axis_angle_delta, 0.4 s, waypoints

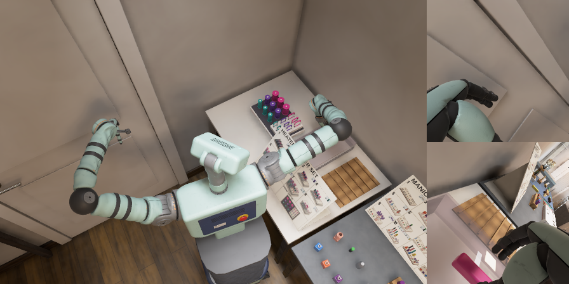R 225 -625 138, 0 0 -100, -98 -19 0, 42, tips 12 12 104, 18 67 105, 4 67 105. L 442 330 413, 0 0 -100, -100 0 0, 81, tips 13 10 103, 18 -89 104, 3 -90 105. Base. Camera -431 72 1617, 49 -9 -87, -32 -95 -8

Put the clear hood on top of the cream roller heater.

right position: 0.0 0.1 -4.1; rotation: 0.24 0.35 -0.91 0.1; gripper: 4.2; thumb: 0.0 0.0 0.0; index: 0.0 0.0 -0.1; middle: -0.1 0.0 0.0
left position: 0.0 0.0 0.0; rotation: -0.81 -0.59 -0.04 0.1
base: 0.0 0.0 0.0
